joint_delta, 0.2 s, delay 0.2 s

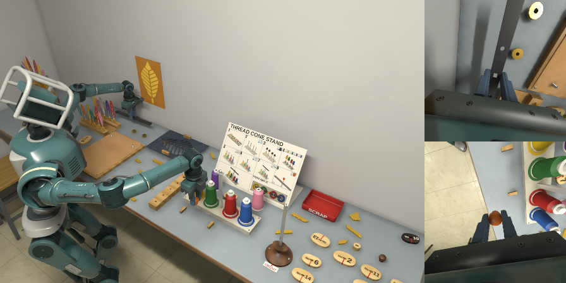R joints 107 35 -107 61 -75 91 -106, 587 -290 216, 0 -1 -100, 76 64 0, 25. L joints 102 81 -118 60 -80 77 -70, 377 668 78, 0 0 -100, -73 -68 0, 21. Torso joints 409. Base. Camera 432 -1278 1204, 18 80 -58, 97 -24 -2

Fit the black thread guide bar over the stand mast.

R499500500497500500498475 L501500500503498501502479 B508491500
